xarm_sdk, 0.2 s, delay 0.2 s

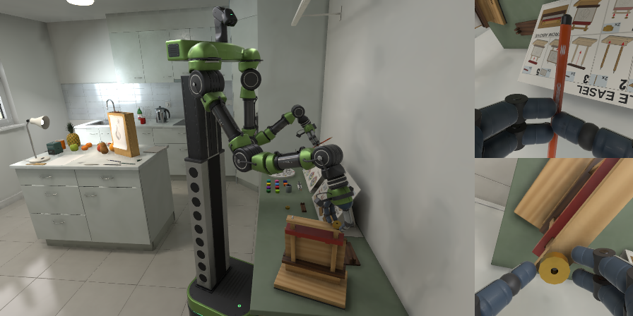R 684 -372 1124, -2 22 -98, -74 65 16, 31, tips 0 -25 145, 12 24 147, -12 24 147. L 468 300 1194, 58 -43 -69, 10 88 -47, 0, tips 0 7 128, 12 -7 130, -12 -7 130. Base. Camera 773 -1192 1618, -47 83 -32, 88 48 -3
right.set_servo_cartesian([684.1, -371.5, 1124.1, 170.6, 8.5, -132.5])
right.set_gripper_position(212)
right.move_thumb(0.0, -24.7, 145.5)
right.move_index(11.5, 24.1, 146.7)
right.move_middle(-11.5, 23.6, 146.6)
left.set_servo_cartesian([467.6, 300.2, 1193.6, -145.9, 33.5, -165.9])
left.set_gripper_position(0)
left.move_thumb(0.0, 7.2, 127.6)
left.move_index(11.5, -6.7, 129.9)
left.move_middle(-11.5, -6.7, 129.9)
base.move(0.0, 0.0, 0.0)

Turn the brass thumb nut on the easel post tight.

right.set_servo_cartesian([684.5, -371.6, 1124.3, 170.6, 8.5, -132.5])
right.set_gripper_position(153)
right.move_thumb(0.0, -19.7, 145.5)
right.move_index(11.5, 19.1, 146.7)
right.move_middle(-11.5, 18.6, 146.6)
left.set_servo_cartesian([467.9, 300.2, 1193.5, -145.8, 33.4, -165.9])
left.move_thumb(0.0, -1.0, 125.5)
left.move_index(11.5, 11.3, 111.5)
left.move_middle(-11.5, 11.2, 111.9)
